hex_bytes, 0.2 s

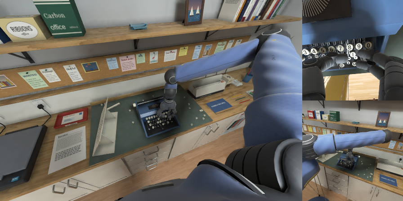R 116 689 504, -1 100 -1, 98 1 18, 20, tips 0 -22 159, 15 21 160, -15 19 160. Base. Head -20 45. Camera 783, 0 71 70, 100 0 0

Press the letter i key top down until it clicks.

7C676F7A49077F3800DF1800800800800800800800800800800800800800800
